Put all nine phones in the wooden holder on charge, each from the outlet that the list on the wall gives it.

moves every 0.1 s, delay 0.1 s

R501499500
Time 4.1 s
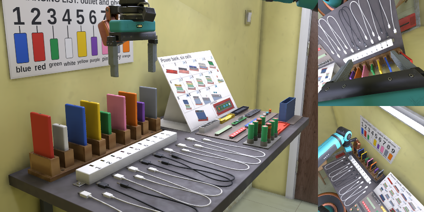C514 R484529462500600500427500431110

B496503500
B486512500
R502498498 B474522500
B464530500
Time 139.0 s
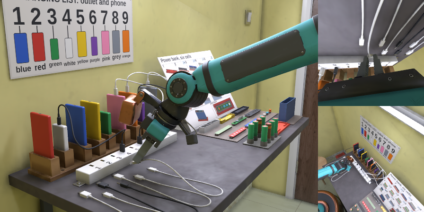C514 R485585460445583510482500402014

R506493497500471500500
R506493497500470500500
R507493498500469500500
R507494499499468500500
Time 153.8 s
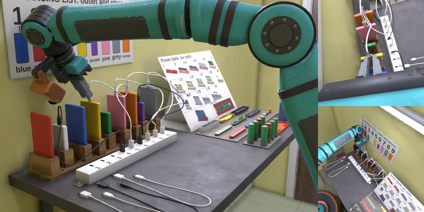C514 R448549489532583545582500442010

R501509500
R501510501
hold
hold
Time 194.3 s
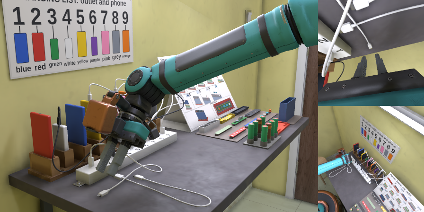C514 R468582431460577450578500438025

R499516496484498512500
R499517497484498512500
R500518498488499509500
R501517498493499506500
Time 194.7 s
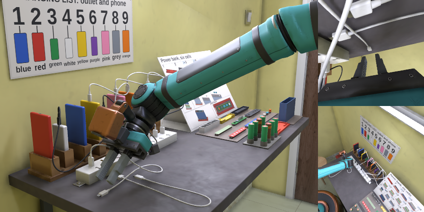C514 R467587430453562437580499440025

R501511498
hold
R501500500499500500500
hold
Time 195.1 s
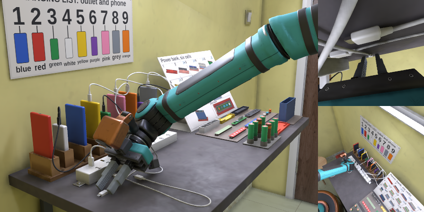C514 R467592429451556433580500440025

R501499500500500500474
R501499500
hold
hold
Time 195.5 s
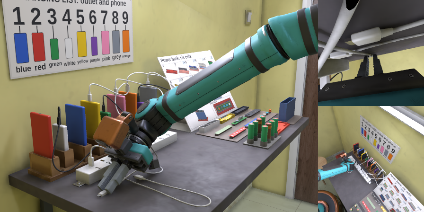C514 R467592429451556433580500440011

hold
hold
R501488500504500498500
R500476501508500494500
R500457503512500491500
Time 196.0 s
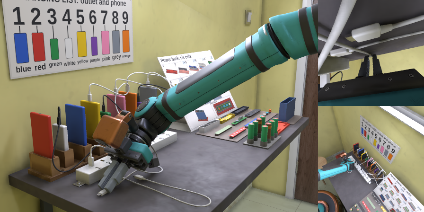C514 R467591430451557434580500440010

R500445507513500490500
R500438513514499490500
R499438520514499490500
R497447523517499488500
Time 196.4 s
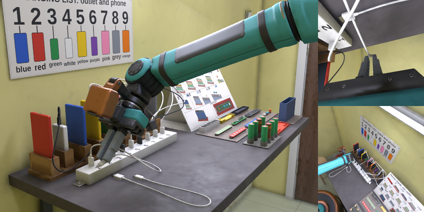C514 R467571433460574445581500441010

R496458524521500485500
R495467524524500482500
R495471525526500481500
R493475527526500481500
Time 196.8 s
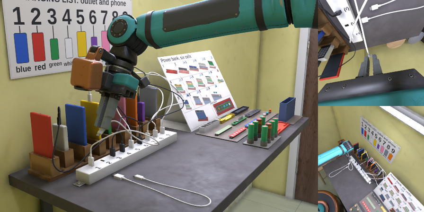C514 R465556442476591467581499441010

R492478528526499481500
R490481529526499481500
R489484529527499481500
R487487530527500481500
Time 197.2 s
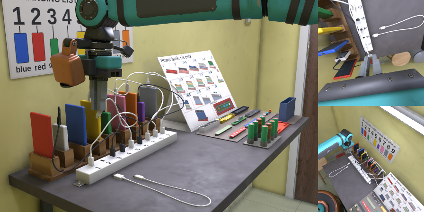C514 R462548452499600498581500441010

R485490531527500481500
R482493532526499480500
R478496532525499481500
R474499531521499485500
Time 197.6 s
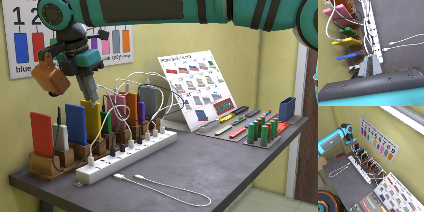C514 R456545463522593530581500441010

R473501528515500490500
R482501519508500494500
hold
R500499502
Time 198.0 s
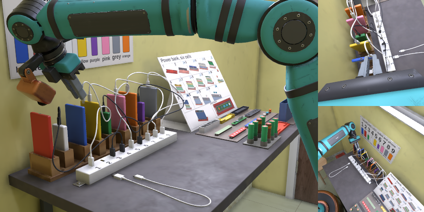C514 R447545472533583545581500441010

hold
hold
hold
hold
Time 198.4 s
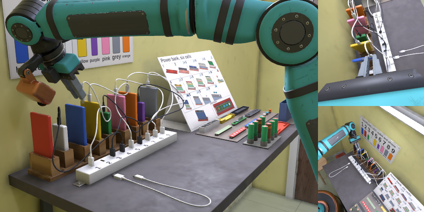C514 R447545472533583545581500441010

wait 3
R495498505
R488498510
R484500514
R484501513
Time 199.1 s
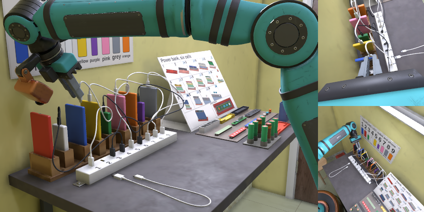C514 R444545475533583545581500441010

R490502509
R494502505
R499503502
R500502500
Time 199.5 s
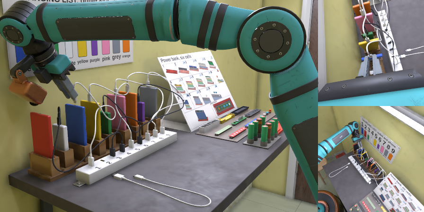C514 R440547478533583545581500441010

R501502500
R501502500
R502503500
R502503500
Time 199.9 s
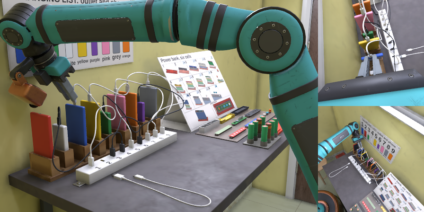C514 R440548478533583545581500441010

R502504500
R501506500
R501507500
R501508500
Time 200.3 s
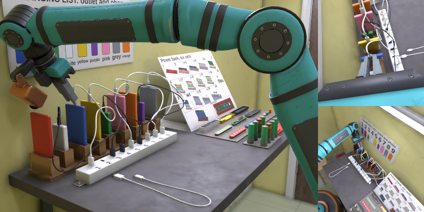C514 R440548478533583546581500441010

R501509500
R501509500
hold
hold
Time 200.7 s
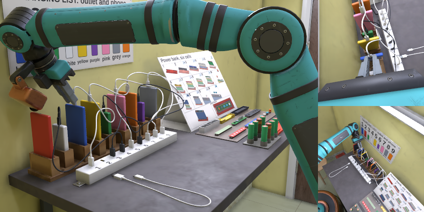C514 R440549478533582546581500441010

hold
R502503501
R502498501498500501514
R502497501
hold
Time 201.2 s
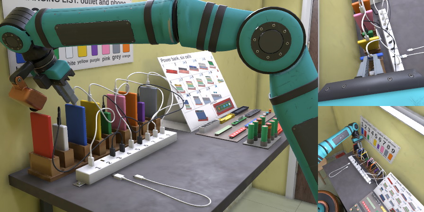C514 R440550478534582546581500442024

hold
R501496498
R498486492
R497475483499500501500
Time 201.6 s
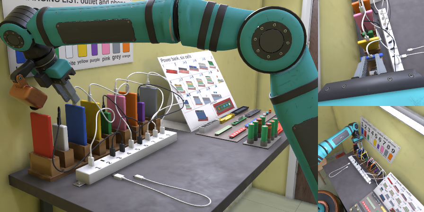C514 R440549478533583545581500441024

R503472473491500506500
R513477467483502513505
R522487470478507518500
R524497474478513519500
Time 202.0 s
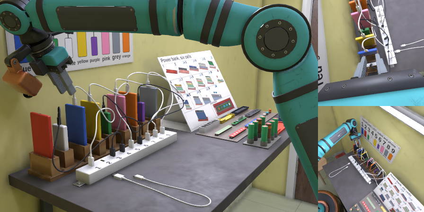C514 R440541469527589537581500441029

R523505479479519519500
R522509483482523518500
R523511485484526518500
R523512486486527519500
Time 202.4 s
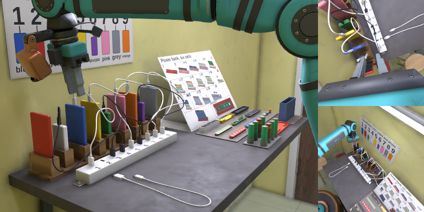C514 R448542461510599510567501426029

R524514486488527520500
R525516487490527520500
R525518488492526521500
R524520489494526521500
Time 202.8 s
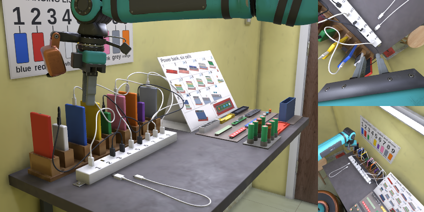C514 R456547456487599495539500408029

R524521489496526522500
R524522491497526522500
R524523492499526522500
R523524493501527520500
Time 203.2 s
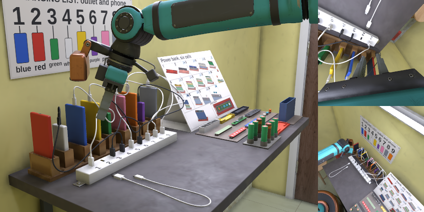C514 R464555452460592497507500400029

R520525493503526517500
R517524494503525513500
R514523495503523509500
R512522496503521506500
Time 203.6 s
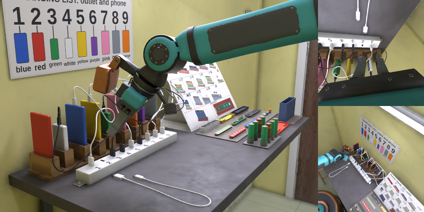C514 R471564450443581515474500403029

R510523497502519503500
R509526498501518501500
R505529501500516501500
R502530502501512500500
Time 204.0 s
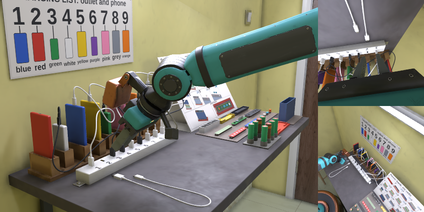C514 R475573449444577531451500413029

R501522502500507500500
R500510500
hold
hold
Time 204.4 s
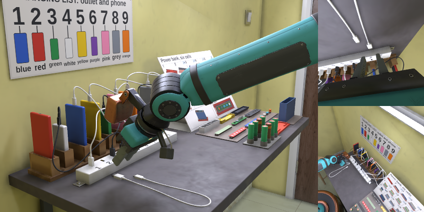C514 R475582450448577537442500419029

R501499500
R501500500501500501500
R500505501504500504500
R498510502506500508500
R498513502507499510500
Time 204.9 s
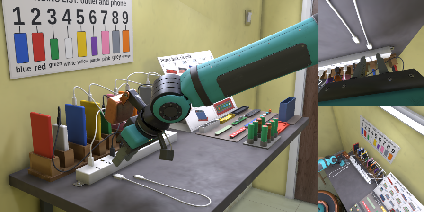C514 R475582450447575538442500419029

R498512502507499510500
R499511501506499509500
R500511500505499507500
R500513500503499505500
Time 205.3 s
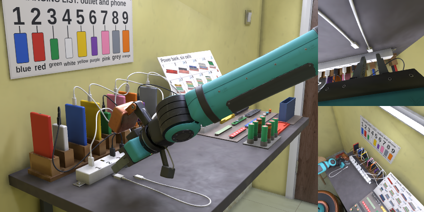C514 R474587451438565544442500418029

R500513499
R501509500
hold
R501500500
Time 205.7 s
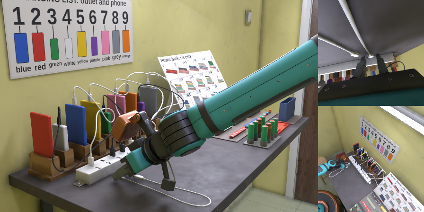C514 R474592451435561545443500418029

hold
R501499500500500500470
hold
hold
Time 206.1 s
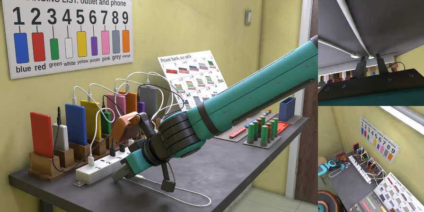C514 R474592451435561545443500418026

hold
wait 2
R500490500500499500500
R501483500499498498500
R502481501498496496500
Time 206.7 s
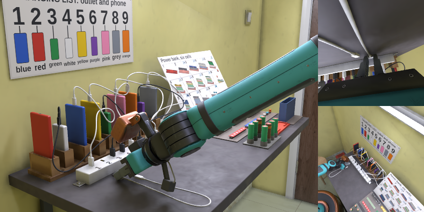C514 R474592451435561545443500418014

R502486502497495495500
R502490503496494495500
R501491502496493494500
R502492502496491493500
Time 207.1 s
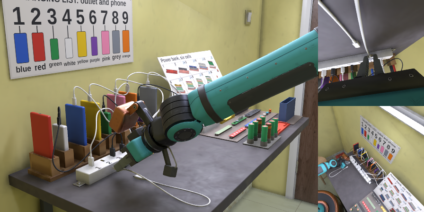C514 R474586451436566539448500415014

R501493502496490492500
R502494502495489490500
R501493502495487488500
R502493503494484485500
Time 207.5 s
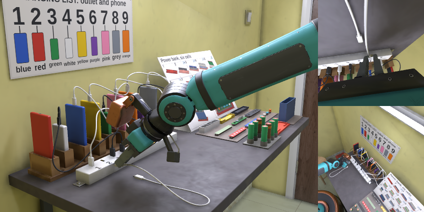C514 R474584452440574528458500409014

R501492503494482483500
R502492504494480481500
R502492504496480480500
R502493504497480480500
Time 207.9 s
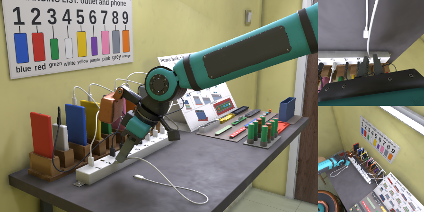C514 R475582454452587511478500402014

R502494504498480479500
R501495504500480479500
R501496504501480479500
R501496503503480479500
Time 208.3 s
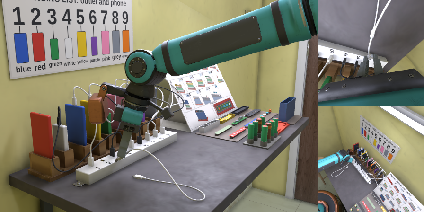C514 R475580455474597499504500400014

R500496503504480479500
R499496502505479479500
R498497502507480480500
R498497502508480480500
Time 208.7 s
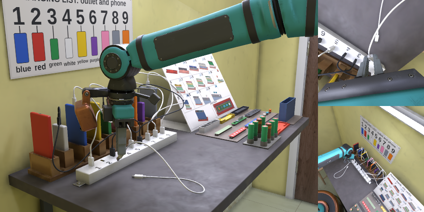C514 R474579456500600500529500404014

R497497501509480481500
R496498501510480482500
R495498501512480483500
R494499501513480483500
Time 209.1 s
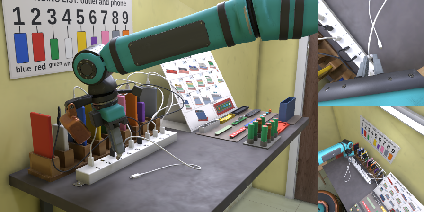C514 R473578457522597513552500415014

R493499501514480484500
R490500502514480485500
R486499504514480487500
R478501509511485490500
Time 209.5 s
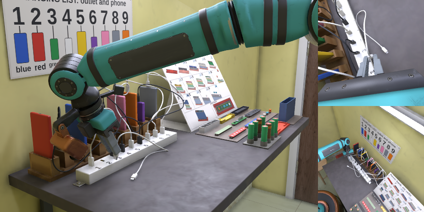C514 R470579457534587536572500431014

R473502513508491494500
R479502511
R490501506
hold
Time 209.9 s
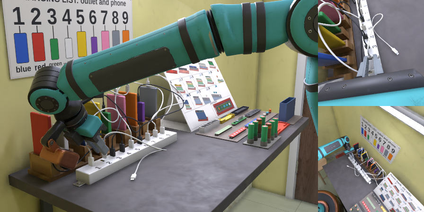C514 R461580461537579550581499441014

hold
hold
hold
R501500500
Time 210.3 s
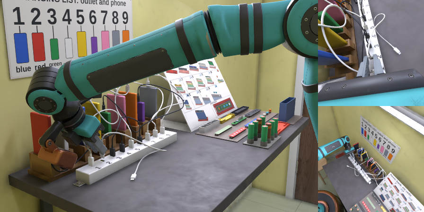C514 R461580461536579550581500442014

R501501499
R501503499
R501503499
R501504500
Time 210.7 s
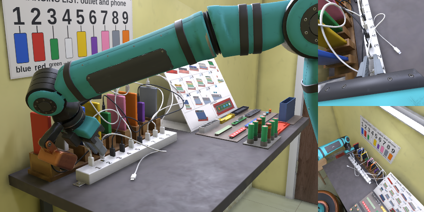C514 R461580461536579550581500441014

R501504500
R501504500
R501504500
R501505500
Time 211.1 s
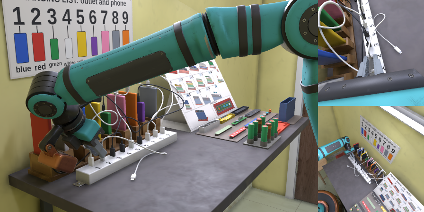C514 R461582461536578550581500441014

R501506500
R501506500
R501507500
R501509500
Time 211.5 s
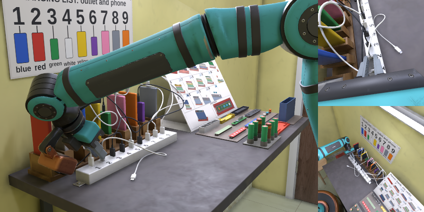C514 R461583461537578551581500441014

R501508500
hold
hold
R501502500
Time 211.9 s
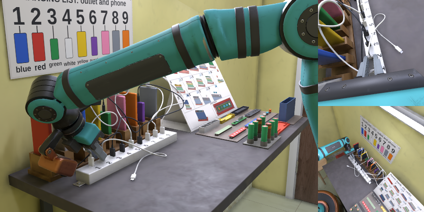C514 R461584461537578551581500441014

R501498500498499501514
R501497500
hold
R502496500
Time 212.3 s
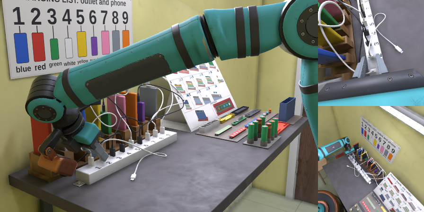C514 R460584461536578550581499442028

R501495499
R498485491499500501500
R496475483497500502500
R500472480489500509500
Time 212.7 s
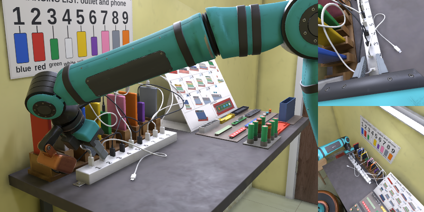C514 R460581459536579549581499442028

R507477483480500515497
R514483488473499519500
R517487491470497520500
R519491493470495520500
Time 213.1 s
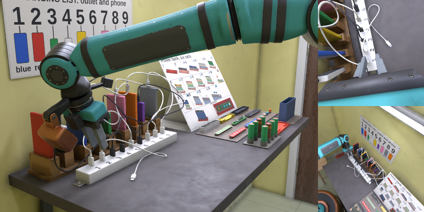C514 R462573453520594528582499443025

R521494495470494520500
R523496497470493520500
R524498498469493519500
R524500499469493518500
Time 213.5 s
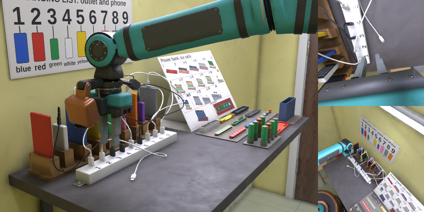C514 R468572451499600497586499449025

R524502500469493516500
R525506501469493515500
R525511502470492514500
R521521504478491510500
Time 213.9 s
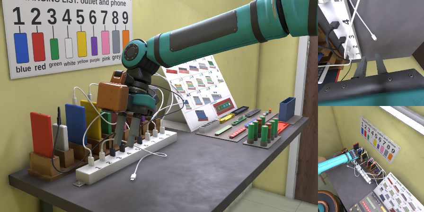C514 R478573451479587454591499458025

R516527504487492505500
R510522502
R505511500499497500500
hold
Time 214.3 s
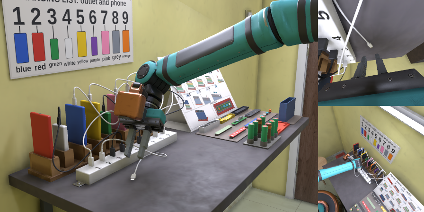C514 R483581453478576439594500466025

hold
hold
hold
R500505497494500502504
R499512495488500504500
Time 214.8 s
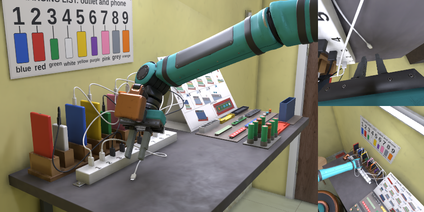C514 R483582453479577439594500467025

R499518495484500506500
R499518496485500506500
R500518496489500504500
R501516497
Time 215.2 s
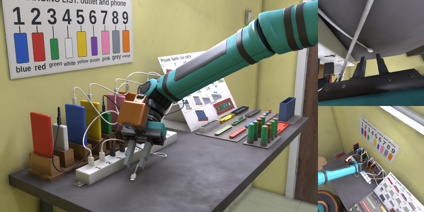C514 R482587451475565428594500467029

R501510498
R501504499
hold
R501499500500499500470
